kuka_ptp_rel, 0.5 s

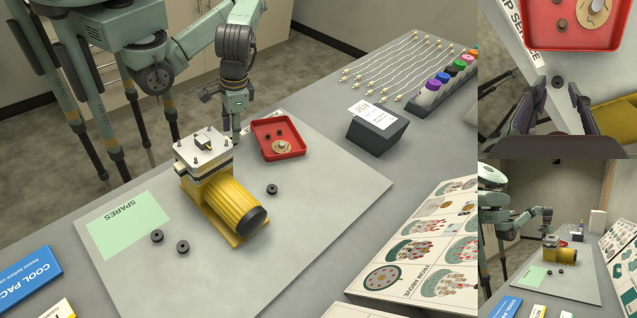R joints -72 112 65 131 58 93 64, 540 -9 58, 0 0 -100, 78 -62 0, 40. Torso joints 600. Base. Camera 879 -473 574, -38 56 -74, 81 58 2

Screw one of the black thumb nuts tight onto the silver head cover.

PTP_REL {A1 0.38, A2 -0.53, A3 1.58, A4 0.81, A5 1.22, A6 -0.82, A7 -0.34}
